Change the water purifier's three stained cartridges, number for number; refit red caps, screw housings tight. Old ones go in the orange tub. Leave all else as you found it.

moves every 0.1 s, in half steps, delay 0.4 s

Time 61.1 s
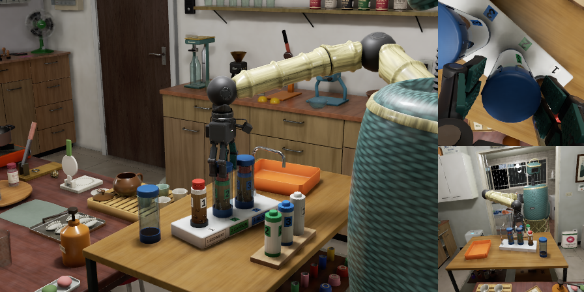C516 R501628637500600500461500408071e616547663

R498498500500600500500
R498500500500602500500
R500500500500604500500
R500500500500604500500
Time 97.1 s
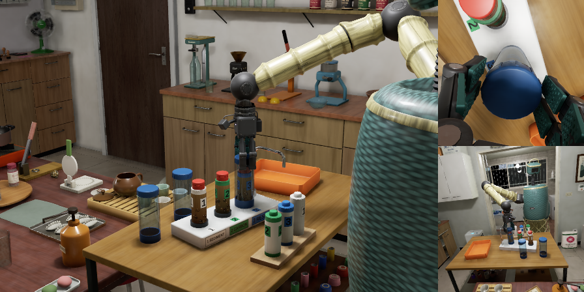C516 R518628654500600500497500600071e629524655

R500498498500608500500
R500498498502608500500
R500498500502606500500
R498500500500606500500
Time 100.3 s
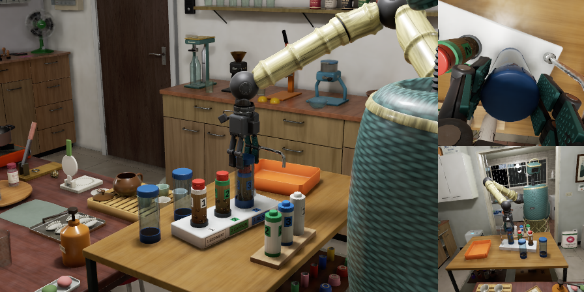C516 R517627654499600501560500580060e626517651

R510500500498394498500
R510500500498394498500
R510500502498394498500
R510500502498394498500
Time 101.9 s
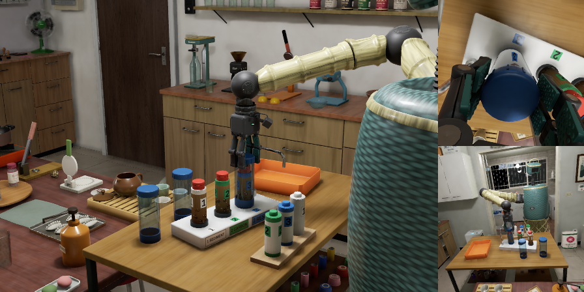C516 R518627653500600500442500418060e635544665

hold
R500500500500500500510
hold
hold
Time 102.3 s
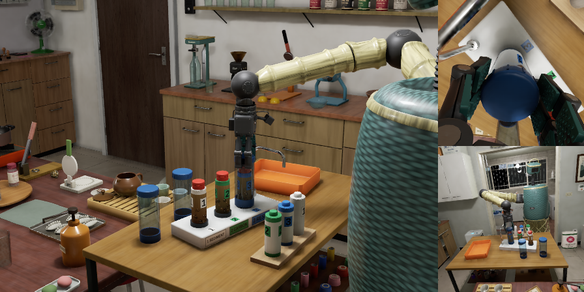C516 R518627654500600500478500402060e636546665

hold
R498500498500516500500
R498500498500558500500
R500498500500592498500
R500498500500602498500
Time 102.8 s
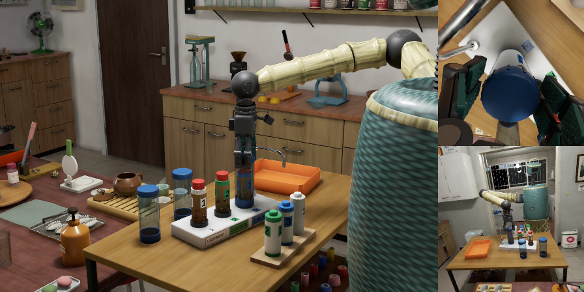C516 R518627654500600500478500402070e636546665

R498500498502604500500
R500500500502604500500
R500498500500606500500
R498498500500606500500
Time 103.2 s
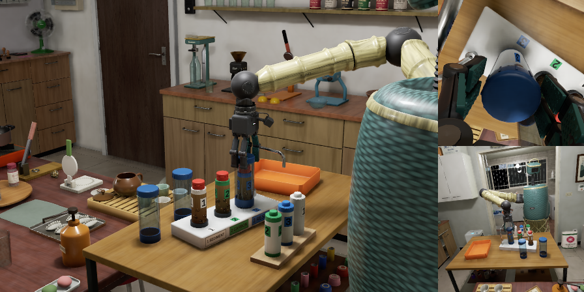C516 R518627654500600500443500418070e635544665

R500500500500604498500
R500500498500604500500
R500498498502604500500
R500498500500604500500
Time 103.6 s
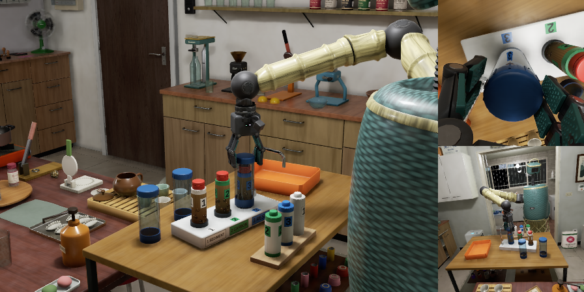C516 R518627654500600500401500484070e634538663

R498498500500606500500
R498500500500604498500
R500498498500606498500
R500498498502606500500
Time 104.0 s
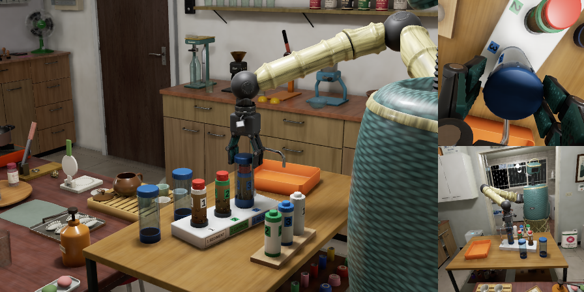C516 R518627654500600500414500551070e632532660

R500498498502604500500
R498500500500604500500
R498500500500608500500
R500500500500608498500
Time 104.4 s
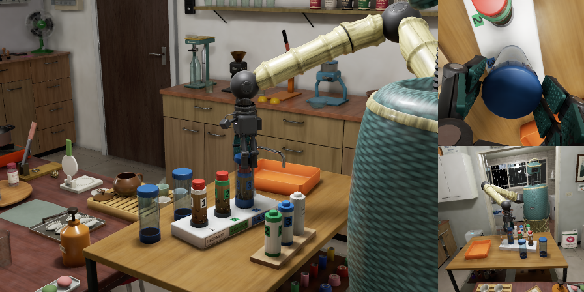C516 R518627654501600500486500599070e629525656

R500498500500610498500
R500498500502612500500
R498498498502610500500
R498498498500610498500
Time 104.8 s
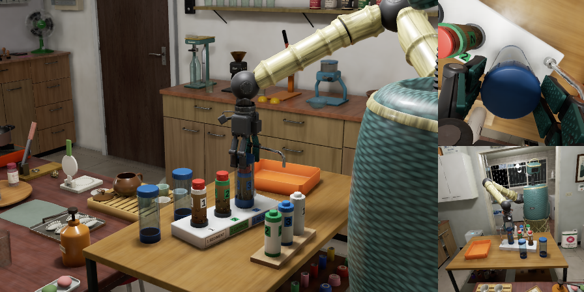C516 R518627654500600500562500579070e626517651

R500498500500610498500
R500500500502610500500
R500498500502608500500
R500498500500584500500
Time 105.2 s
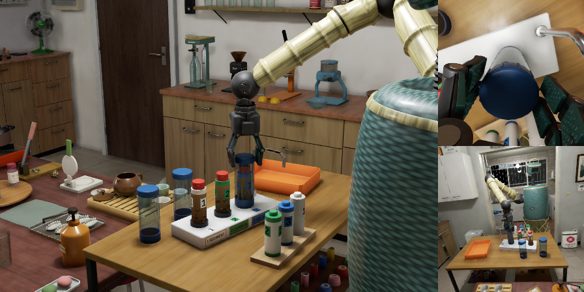C516 R518627654500600500599500517070e620507644

R498498500500540500500
R500500500500510500500
hold
R500500500500500498460
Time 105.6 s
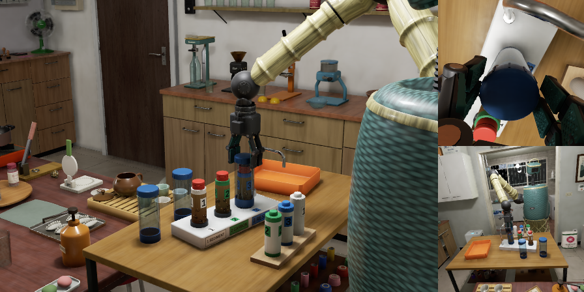C516 R518627654500600500572500430070e612497633

R498498498500498498460
R498500498500498500460
R500500498500500500490
R500500498500476500490
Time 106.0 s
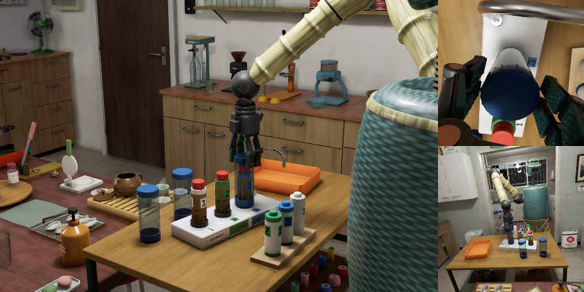C516 R518627654500600500558500418070e610495631

R500500498500430500490
R500500498498398502500
R501500496498390502500
R503500496498388502500e539548548
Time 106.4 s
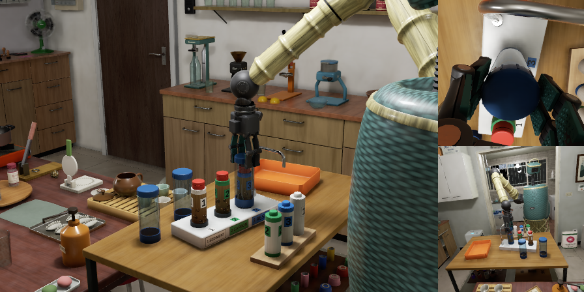C516 R518627654500600500558500419060e609495631

R503500496498388500500
R503500496498388500500
R503500496496388499500
R505500497496388499500
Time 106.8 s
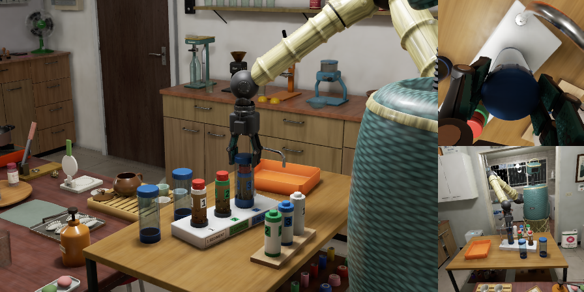C516 R518627654500600501596500471060e617503640

R505500497498390500500
R505500497498390500500
R507500497498390500500
R507500497498394500500
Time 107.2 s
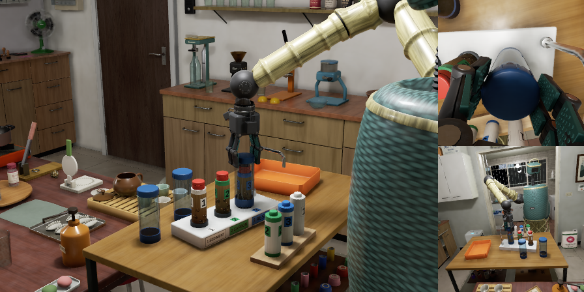C516 R517627654500600501586500552060e624513649

R507500497498394500500
R506500499498394498500
R508500500498392498500
R508500500498394498500
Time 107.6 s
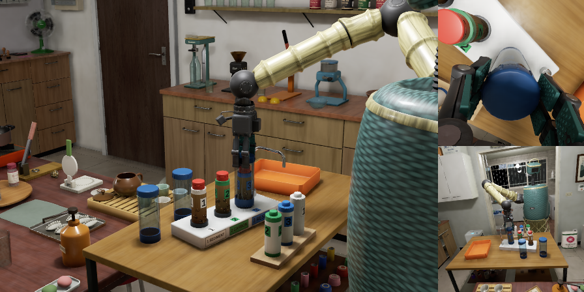C516 R517627654500600501530499595060e629523655

R508500500498394498500
R506500501498394498500
R506500501498394498500
R506498501498394498500
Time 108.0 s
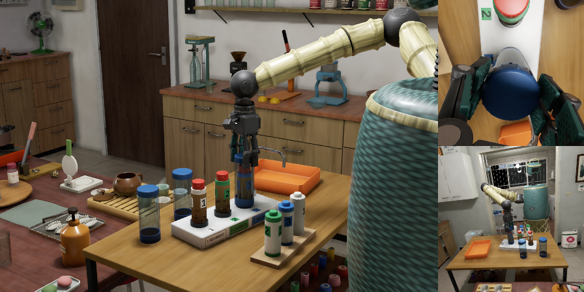C516 R517627653499600501444499583060e632530659

R506498501498394498500
R504498501498394498500
R504498501498396498500
R504498501500394498500
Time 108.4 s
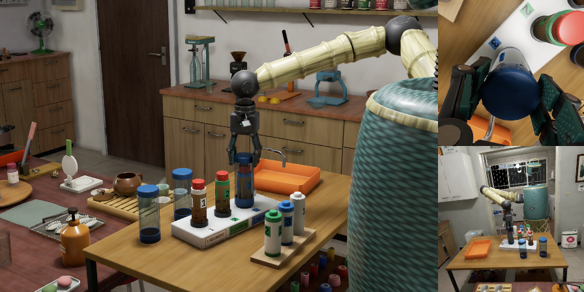C516 R517626653499600501402499518060e634537662

R504496501500394498500
R502496500500396498500
R502496500500426498500
R502496500500466500500
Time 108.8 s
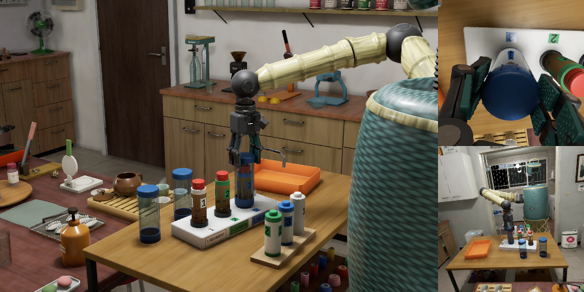C516 R518626653499600500418499442060e635542664

hold
hold
R500498498
hold
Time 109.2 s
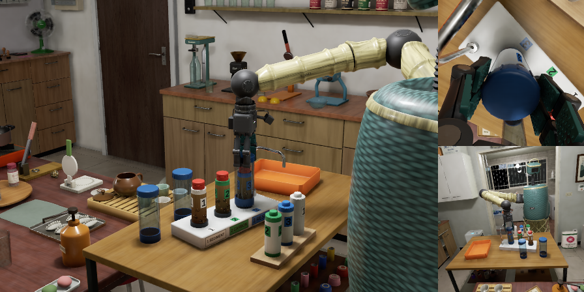C516 R518626654500600500475500403060e636546665

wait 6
R500498498500500500510
hold
hold
hold
hold
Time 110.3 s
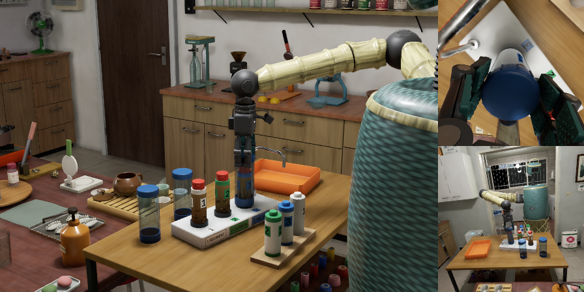C516 R518626654500600500478500402060e636547665

R500500500500530500500
R500498500500572498500
R500498498500596498500
R498498498502602500500
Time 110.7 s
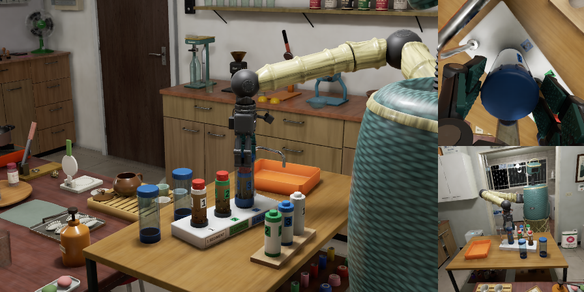C516 R518626654500600500478500402070e636547665

R500500500502604500500
R500498500500604500500
R500500500500604500500
R498500500500606498500
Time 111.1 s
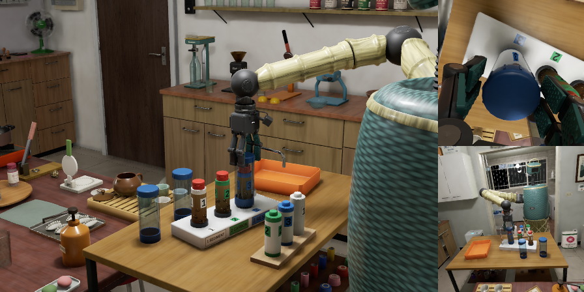C516 R518626653500600500430500428070e635544664

R498500498500606498500
R498498498500604500500
R500498500502604500500
R502500500502604500500
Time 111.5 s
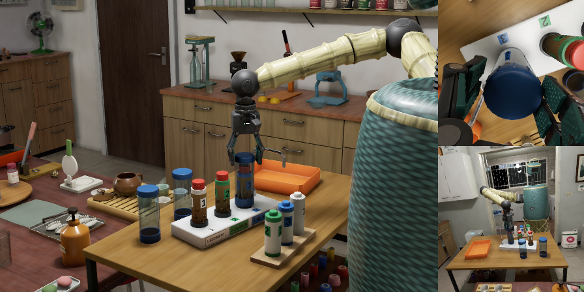C516 R518626654500600500400500499070e634538662

R498500498500604500500
R498500498500604500500
R500498500500606500500
R500498500500606500500
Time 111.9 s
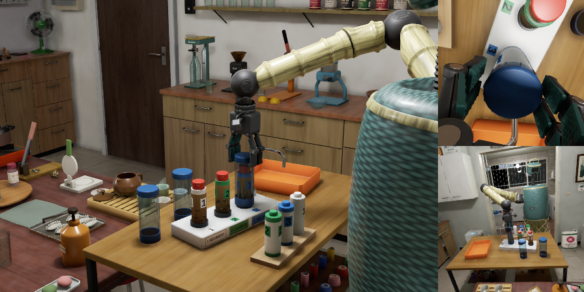C516 R518626654500600500430500571070e632532660

R500498500500604498500
R498500500500606498500
R498500500502608500500
R500500500502610500500
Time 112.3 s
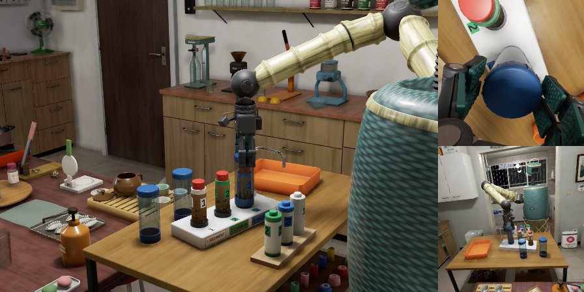C516 R518626654500600500502500600070e630525656

R500498498500610500500
R500498498500610498500
R500500500500610498500
R498500500502610500500
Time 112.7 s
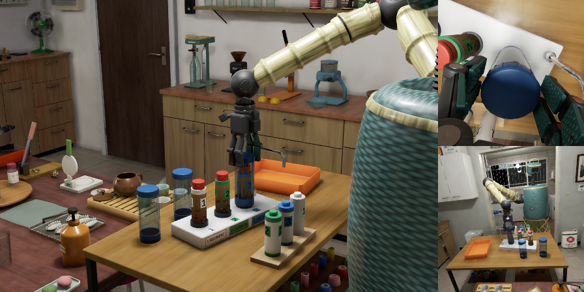C516 R518626654500600500574500567070e626516651

R498498500502610500500
R500498498500610500500
R498500498500604500500
R498500500500570498500
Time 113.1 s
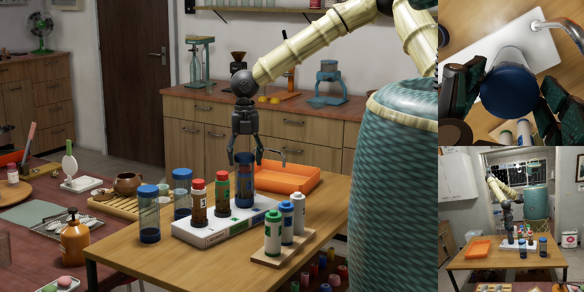C516 R518627654500600500599500489070e620507643

R500498500500530498500
hold
R502500500500498500460
R500500500500498500460
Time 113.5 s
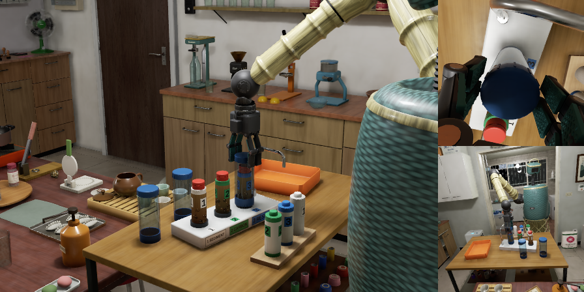C516 R518627653500600500563500422070e612497633

R498500498500500500460
R499500496500500500490
R498500498500496500490
R499500496500462500490
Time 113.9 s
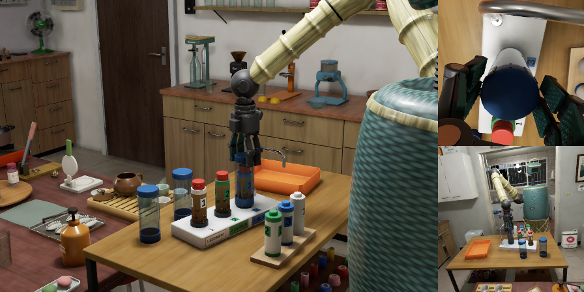C516 R518626654500600500558500419063e610496631

R501500496500418500500
R501500496498394500500
R501500496498388502500
R501500496496388501500e539550548
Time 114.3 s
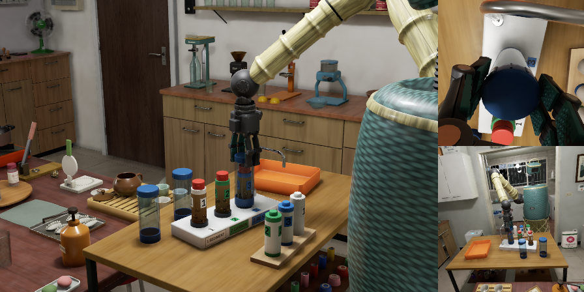C516 R518626654500600500562500421060e611496631

R503500496496388499500
R503500494498390500500
R503500494498388500500
R505500495498388500500
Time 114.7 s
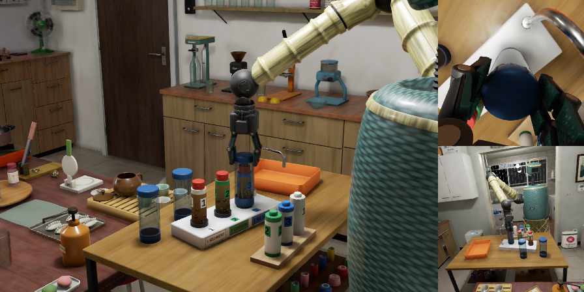C516 R517626654500600501599500487060e618504641

R505500497496388499500
R505500497496390497500
R507500497498392500500
R507500497498394500500
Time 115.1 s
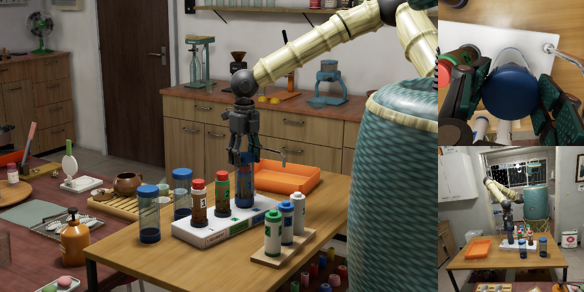C516 R517626654500600501576499565060e625514649

R506500499498392500500
R506500499498392498500
R506500499498394498500
R506500499498394498500
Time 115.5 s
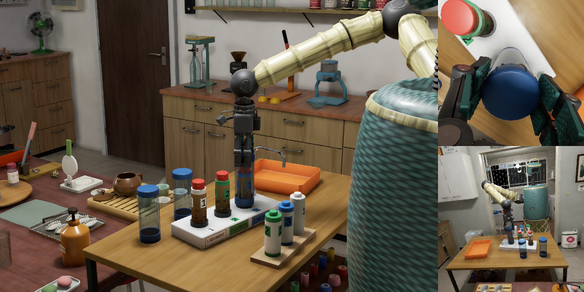C516 R517626654499600501505499600060e629523655

R506500501498394498500
R506500501498394498500
R506498501498392498500
R506498501498394498500
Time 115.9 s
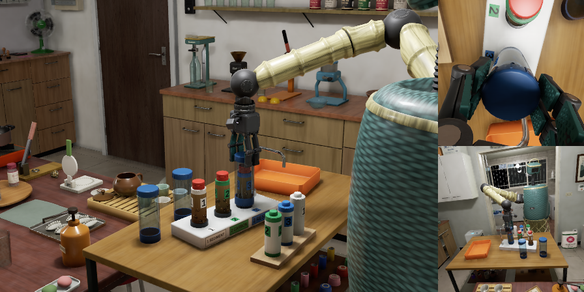C516 R517626653499600501432499573060e632531659

R504498501498394498500
R504496501498392498500
R504496501498394498500
R502496500500396498500
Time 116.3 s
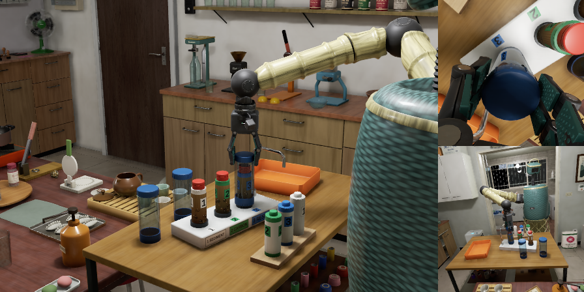C516 R518626653499600501400499502060e634537662

R502494500500396498500
R502496500500402500500
R500500500500438500500
hold
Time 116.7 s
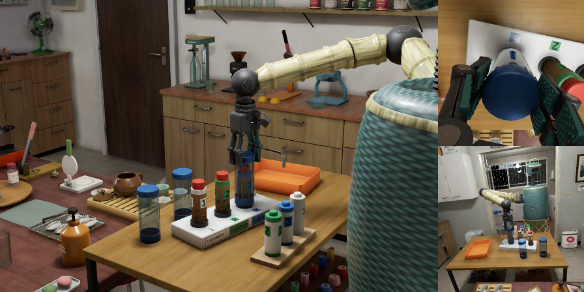C516 R518625654499600500429500430060e636543664

hold
R500498498500500500500
hold
hold
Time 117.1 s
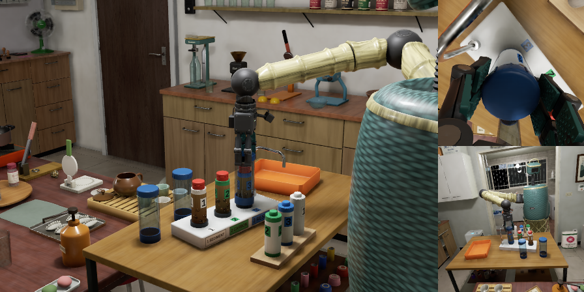C516 R518625654500600500478500402060e636546665

R498496498
R498494498
hold
R500496500
hold
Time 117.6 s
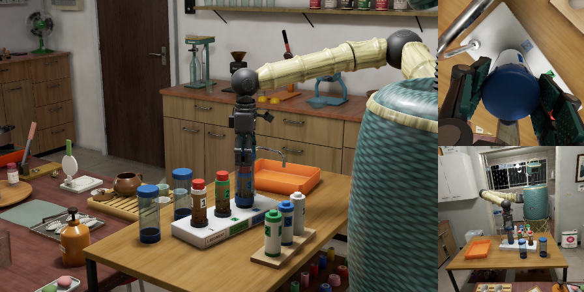C516 R518625654500600500479500402060e636547665

hold
R500482498
R500462498
R498434498
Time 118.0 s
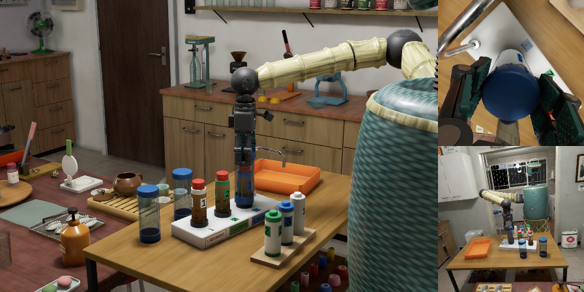C516 R518624654500600500479500402060e636546665

R498412500
R498396500
R498394498500502500500
R496398499500508500500
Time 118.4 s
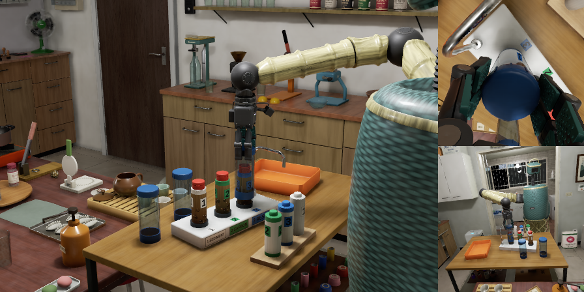C516 R518619654500600500478500402060e637544665

R491414504500520498500
R465448524500546498500
R437484541500568500500
R419516551500578500500
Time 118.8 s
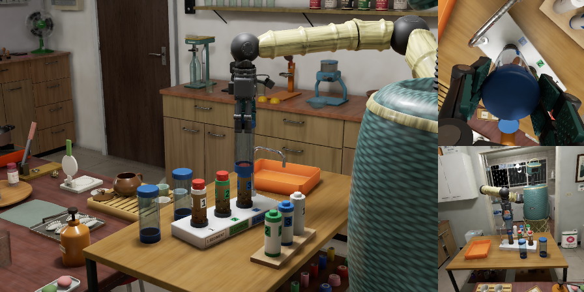C516 R518597654500600500477500403060e638536662

R414532557502582500500
R425554551504582501500
R437574541504582501500
R453592530502580500500
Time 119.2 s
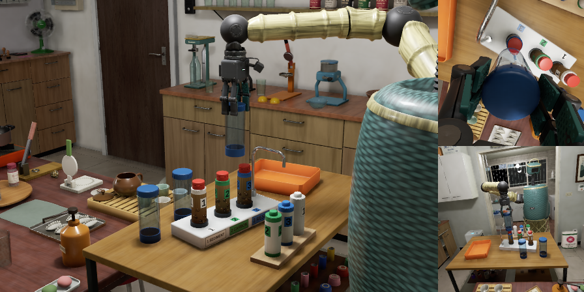C516 R509588660500600499442499419060e631529658

R467602522502580500500
R481610515502582500500
R488610508502582500500
R493604503502580500500
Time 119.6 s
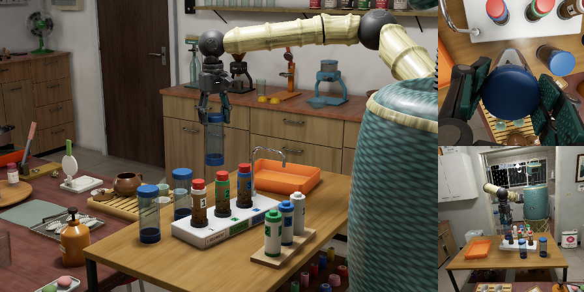C516 R493601670501600500405501468060e613531656

R498594500502576500500
R500568500502546502500
R500542498500516502500
R502522498
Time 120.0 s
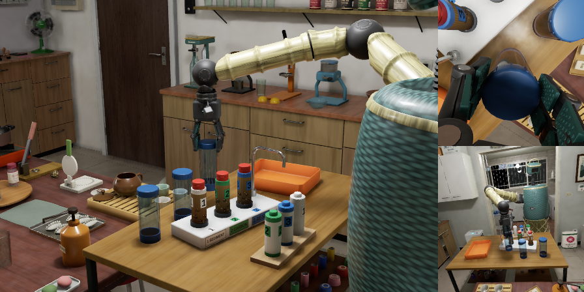C516 R489621673501600500402501521060e605538657

R502514500
R500506500
hold
hold
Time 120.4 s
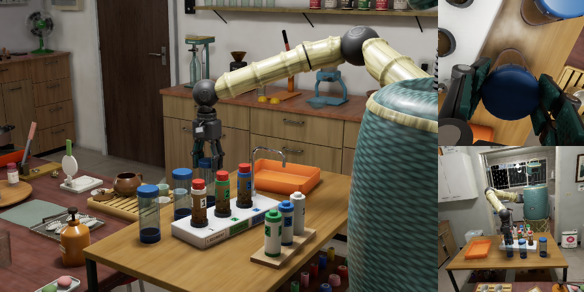C516 R489637673500600500416500555060e602543658

R500500500
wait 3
R500500500500500500518
hold
hold
